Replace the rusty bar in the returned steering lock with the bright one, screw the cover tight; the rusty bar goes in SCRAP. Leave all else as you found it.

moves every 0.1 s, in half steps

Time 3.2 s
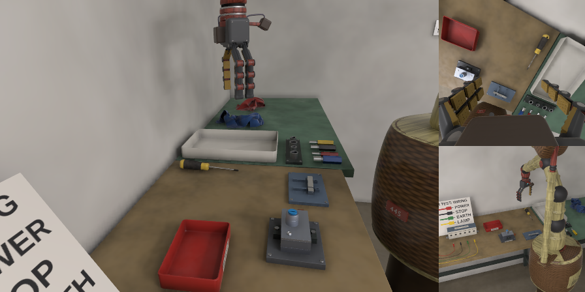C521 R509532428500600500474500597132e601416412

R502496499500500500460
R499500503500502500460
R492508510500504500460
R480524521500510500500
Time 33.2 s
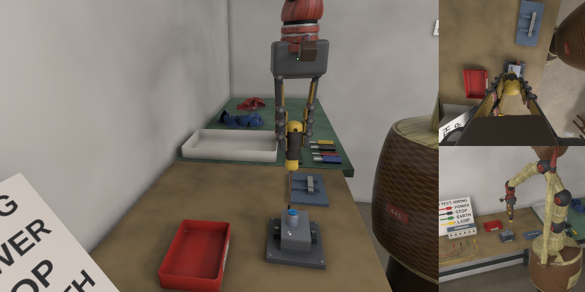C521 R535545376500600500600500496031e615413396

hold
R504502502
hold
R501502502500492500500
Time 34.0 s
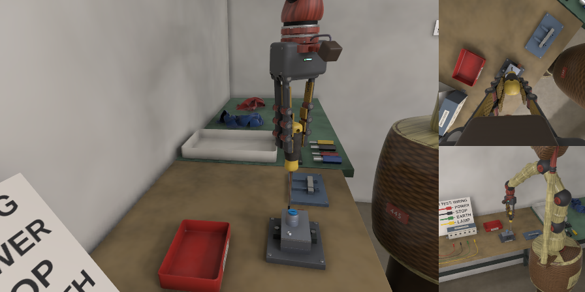C521 R535545376500600501588500548031e616413395

R502502503500380500500
R501502502500380500500
R501502502500380500500
R499502503497380499500
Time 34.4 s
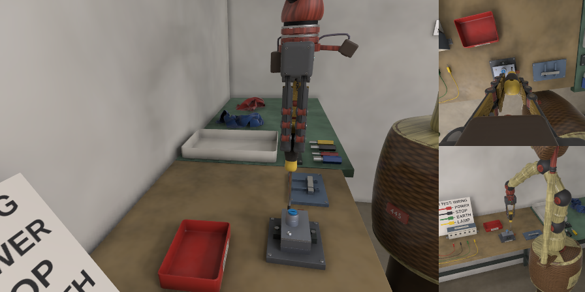C521 R535545376500600501521499598031e615413395

R499502503497380499500
R501502502498380501500
R503502501498380501500
R503502501498380501500
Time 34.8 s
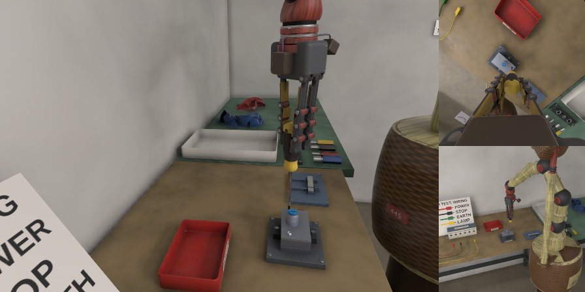C521 R535545376500600501439500579031e615412395

R501502502498380501500
R500502500497380499500
R502502499499380498500
R503502501498380501500
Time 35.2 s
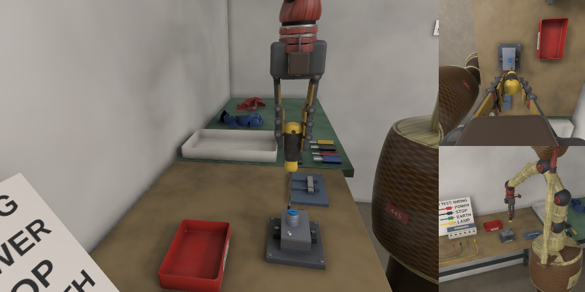C521 R535545376501600501400501505031e614412395

R504502500498380501500
R503502501498380501500
R503502501499380498500
R503502501499380498500
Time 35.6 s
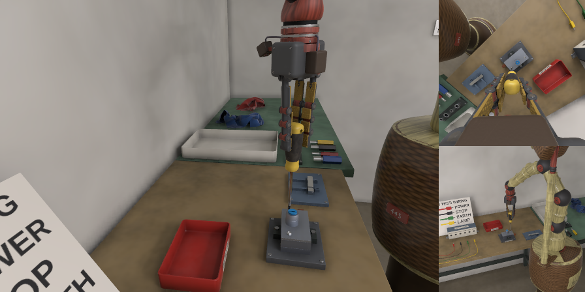C521 R535545376500600501431501427031e615412395

R503502501497380499500
R504500502498388501500
R504494502498428501500
R503486501498480501500
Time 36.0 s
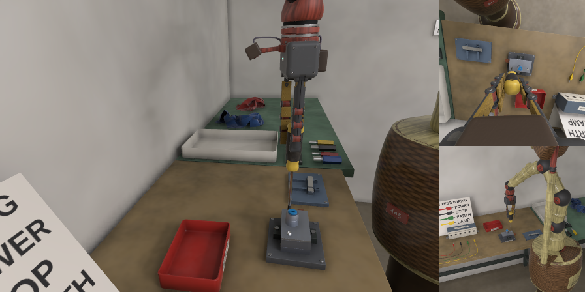C521 R535545376500600501497501400031e615412395

R501486502498542501500
R502490503500590500500
R502496503500612500500
R501496502500616500500
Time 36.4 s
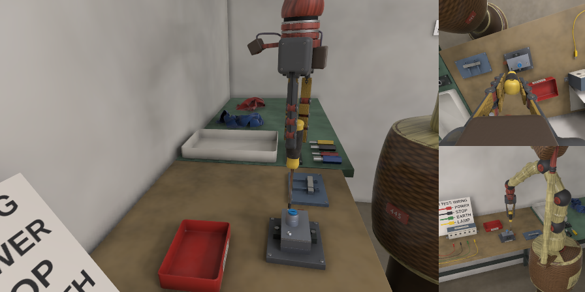C521 R535544376500600500447500415031e616412396

R501498502500618500500
R502498503500618500500
R502496503501618502500
R502496503501618502500
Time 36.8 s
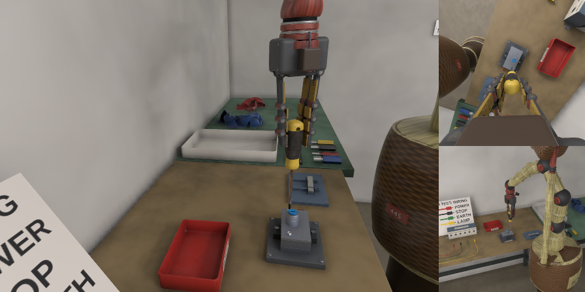C521 R535544376500600500403500475031e616412396

R502496503498618501500
R502496503498618501500
R502496503500618500500
R501498502500616500500
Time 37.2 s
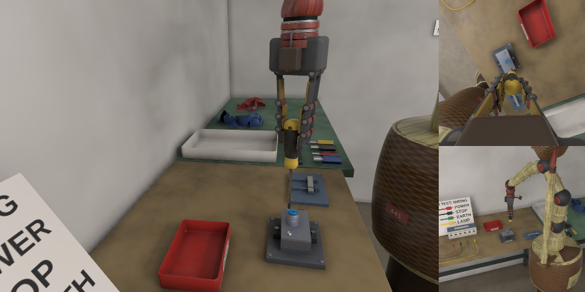C521 R535544376500600500425500566031e616411396

R501498502500616500500
R502496503500618500500
R504496502500618500500
R504496502499618503500
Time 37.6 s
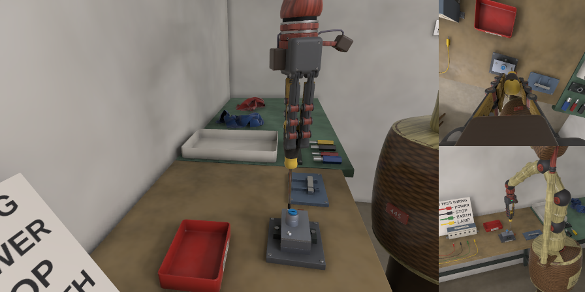C521 R535544376501600500501500600031e616412396

R503496501499618503500
R503496501500618500500
R503498501500618500500
R501498502500618500500
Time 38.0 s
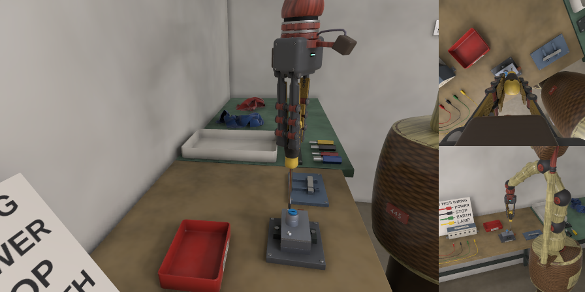C521 R535544376500600500576500564031e616411396

R502496503498618501500
R502496503498610501500
R504504502501570502500
R503512501
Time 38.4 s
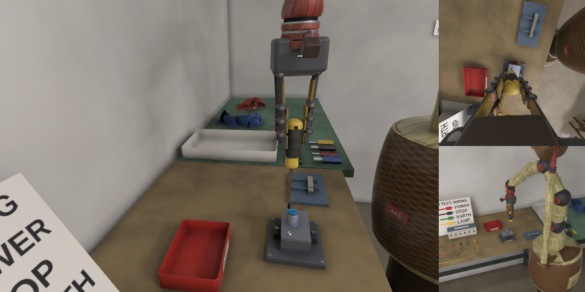C521 R535544376500600500600500497031e616411396

R501510502500504500500
hold
hold
hold
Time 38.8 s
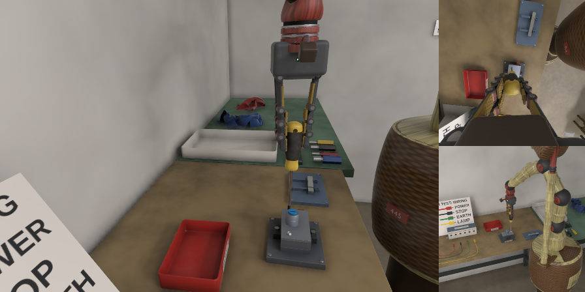C521 R535545376500600500600500495031e615412395

R504502502500456500500
R502502503500410500500
R502502503500392500500
R502502503498390501500
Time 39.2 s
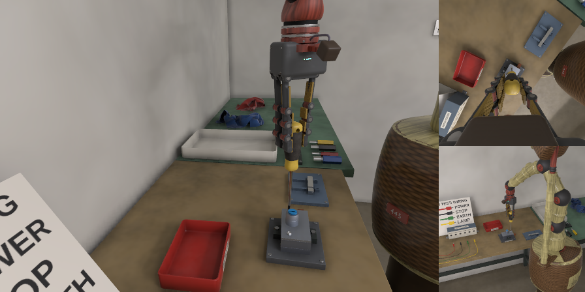C521 R535545376500600501590500544031e615412395

R502502503498390501500
R499502503500390500500
R499502503500390500500
R501502502500388500500
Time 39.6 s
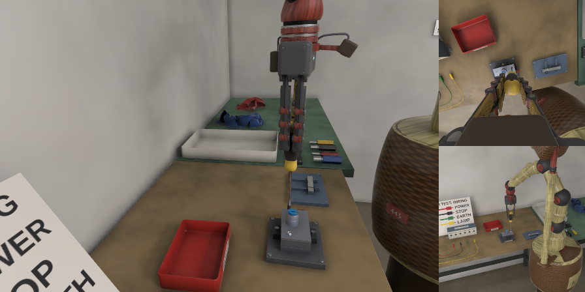C521 R535545376500600501541499591031e615412395

R501502502498388501500
R501502502498390501500
R501502502498390501500
R500502500500390500500
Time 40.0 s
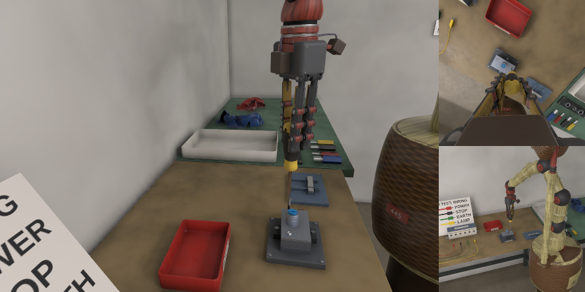C521 R535545376500600501464499593031e615412395

R500502500500390500500
R500502500497388499500
R503502501497388499500
R503500501498396501500
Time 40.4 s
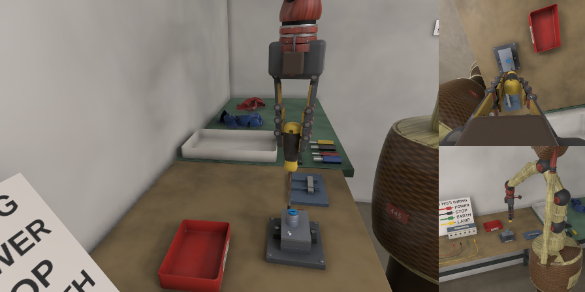C521 R535545376500600501404500530031e614412395

R503494501498434501500
R503486501498482501500
R501486502498538501500
R502490503498584501500
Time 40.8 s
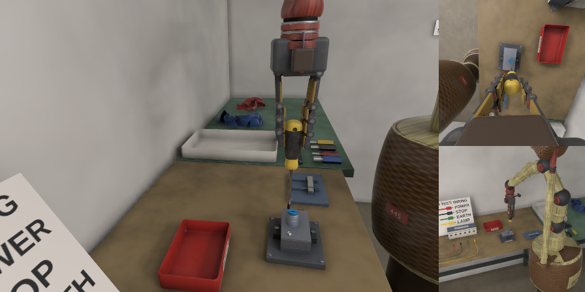C521 R535544376500600500401499514031e616411396

R502496503500604500500
R502496503500608500500
R502496503500608500500
R502496503500608500500
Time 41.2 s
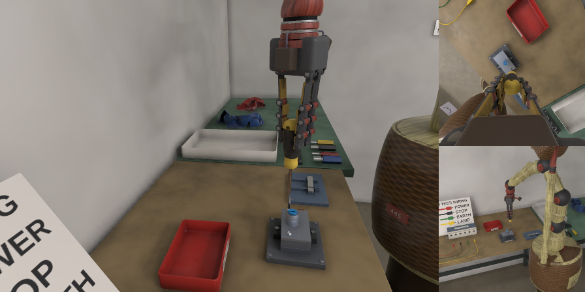C521 R535544376500600500439500579031e616411396

R502496503500608500500
R504498502498608501500
R504498502498608501500
R504496502500608500500
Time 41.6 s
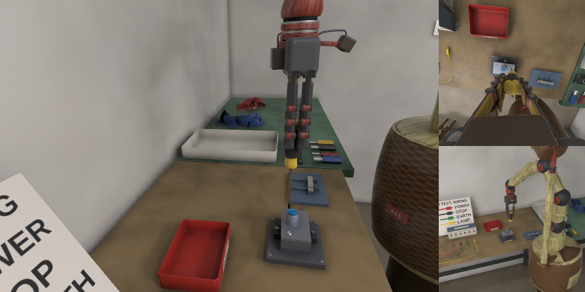C521 R535544376500600500514500599031e616411396

R501496502500608500500
R501496502501608502500
R503498501501608502500
R503496501498608501500
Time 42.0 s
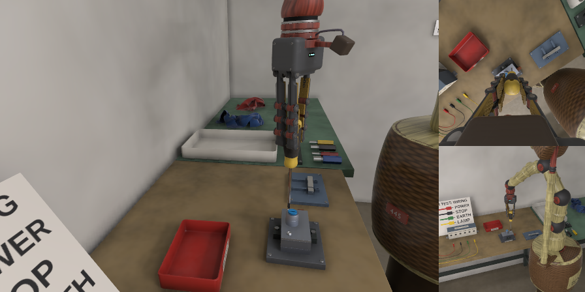C521 R535544376500600501580500560031e616411396

R504496502498608501500
R502498503500602500500
R501506502500564500500
R501512502500524500500
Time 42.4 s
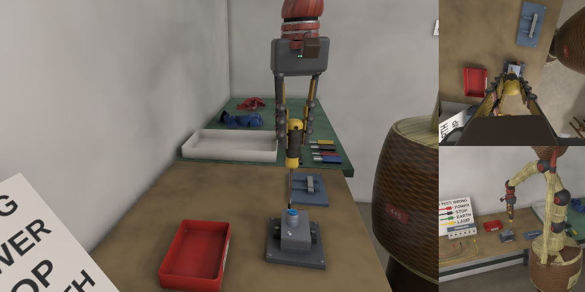C521 R535544376500600500600500497031e615411396

hold
R504504502
hold
hold
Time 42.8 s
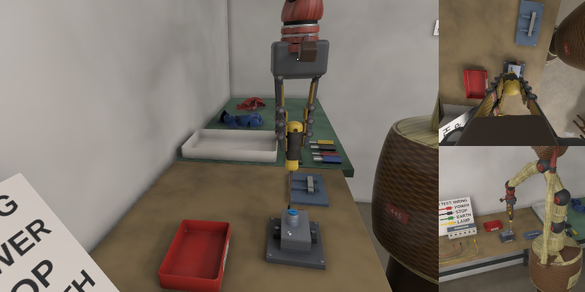C521 R535545376500600500600500495031e615411395

R501502502500452500500
R502502503500404500500
R502502503500384500500
R502502503498382501500
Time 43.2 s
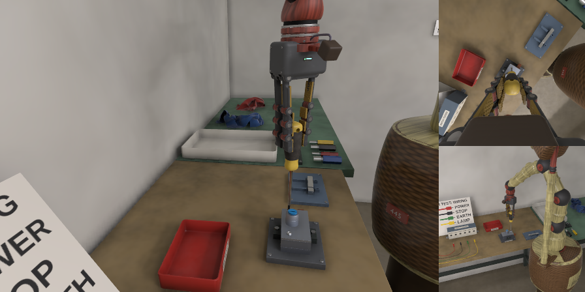C521 R535545376500600501588500547031e615411395

R502502503500382500500
R501502502500382500500
R499502503500382500500
R499502503499380498500
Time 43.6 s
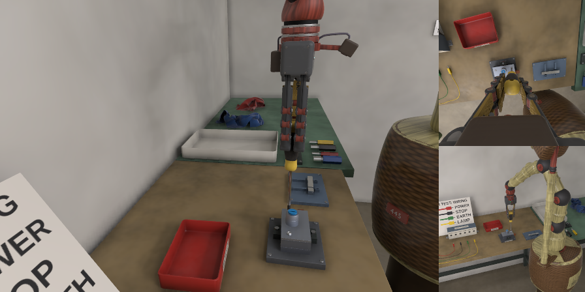C521 R535545376500600501523499597031e615411395

R499502503497380499500
R501502502498382501500
R503502501498382501500
R502502499498382501500
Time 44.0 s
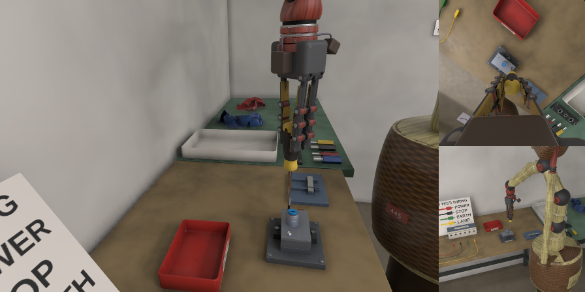C521 R535545376500600500450500587031e614411395

R502502499500380500500
R502502499500380500500
R503502501497382499500
R503502501497382499500
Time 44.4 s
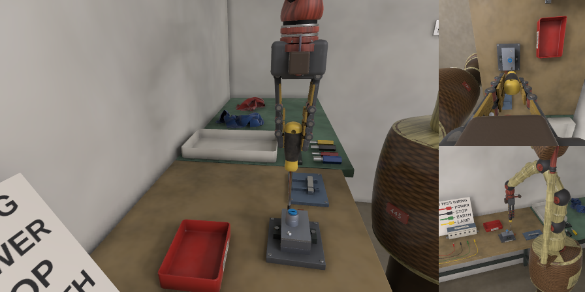C521 R535545376500600501402500519031e614411395

R503502501497380499500
R503502501499388498500
R503502501500430500500
R503502501498472501500
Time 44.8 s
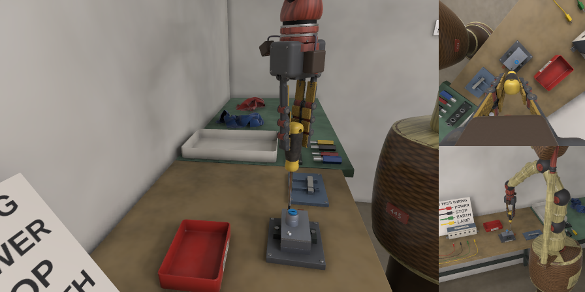C521 R535545376500600501419500441031e614411395

hold
hold
R501492502498506501500
R501482502498514501500
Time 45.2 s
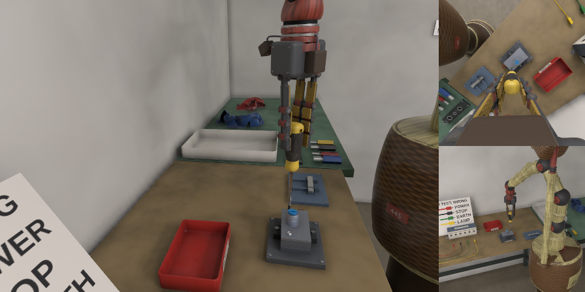C521 R535545376500600501420500441031e615411395

R503478501500524500500
R502482499498536501500
R502484496500562500500
R501480495500586500500
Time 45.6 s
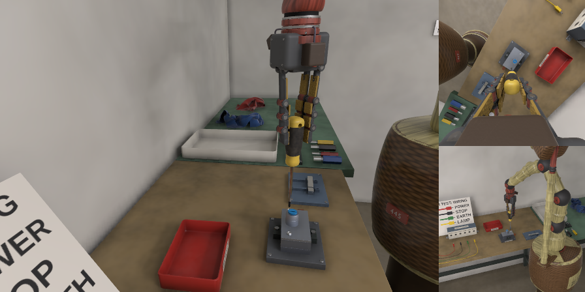C521 R535542375500600500406500466031e617410396

R499478491500602500500
R500478488498608501500
R501480486498610501500
R500482481500612500500
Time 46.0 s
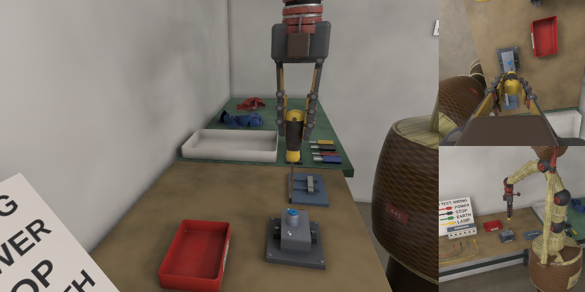C521 R535538373500600500405500532031e618409395

R501486478500612500500
R500490477500612500500
R500494477498612501500
R500498477498612501500
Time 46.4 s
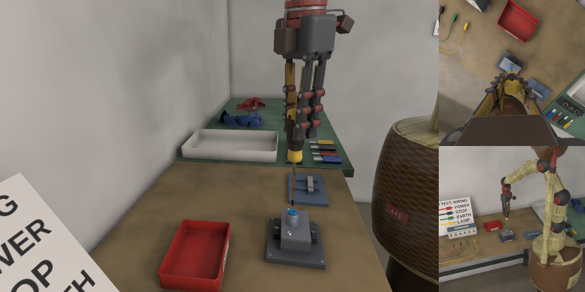C521 R534536367500600501469499595031e618409394

R502502476498612501500
R502504476498612501500
R501506478498612501500
R501508483500612500500
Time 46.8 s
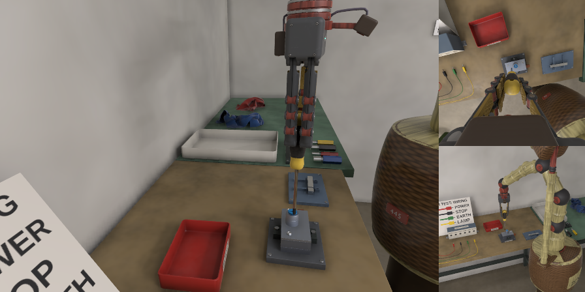C521 R534537362500600500539500592031e616410392

R502512485500612500500
R502514487498612501500
R501512490499612503500
R501510495499610503500
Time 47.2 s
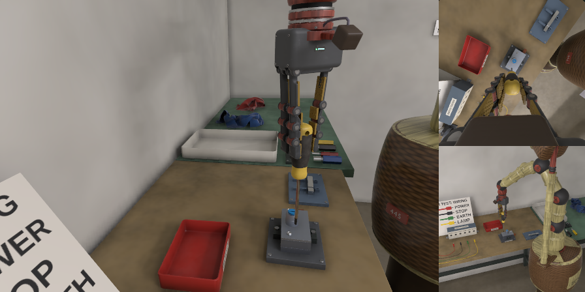C521 R534541358500600500597500525031e614411390

R502506496498610501500
R503502498498610501500
R502498499500608500500
R501498502500598500500
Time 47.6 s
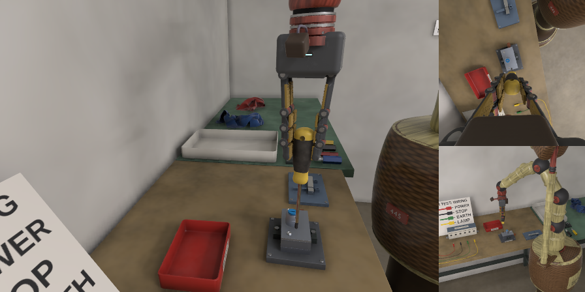C521 R534542357500600500585500448031e613412389

R501498502500574500500
R501496502500550500500
R501496502501526502500
hold
